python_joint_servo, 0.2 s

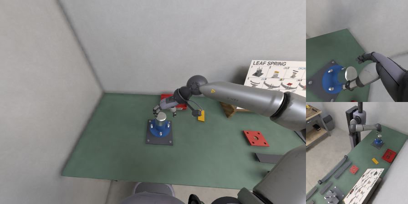R joints 126 50 60 114 136 51 135, 407 -32 238, 0 0 -100, -2 100 0, 74, tips 12 -4 105, 20 82 105, 5 83 105, -9 33 55. Torso joints 834. Base. Head 4 49. Camera 130 5 645, 66 5 -75, 7 -100 0
arm.servo_j([2.203, 0.865, 1.052, 1.997, 2.371, 0.897, 2.354])
arm.gripper.move(0.074)
arm.move_thumb(0.012, -0.004, 0.105)
arm.move_index(0.020, 0.082, 0.105)
arm.move_middle(0.005, 0.083, 0.105)
arm.move_ring(-0.009, 0.033, 0.055)
torso.move(0.834)
base.move(0.000, 0.000, 0.000)
head.move(0.075, 0.849)

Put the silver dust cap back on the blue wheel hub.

arm.servo_j([2.378, 1.066, 1.056, 2.169, 2.392, 1.031, 2.430])
arm.move_thumb(0.012, -0.004, 0.104)
arm.move_index(0.020, 0.083, 0.105)
arm.move_middle(0.005, 0.082, 0.105)
arm.move_ring(-0.009, 0.034, 0.055)
